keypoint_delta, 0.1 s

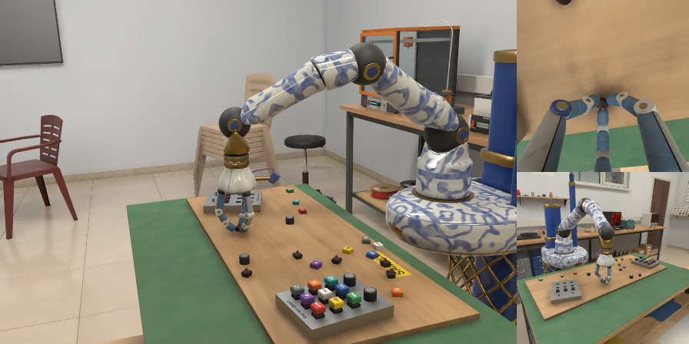R -63 428 1128, -1 100 1, -40 0 -92, 14, tips 0 -14 146, 14 7 146, -14 8 146. Base. Camera 462, -1 25 97, 100 4 0

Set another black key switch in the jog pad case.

R500475510494501488506501513t500506498i492496496m508496496
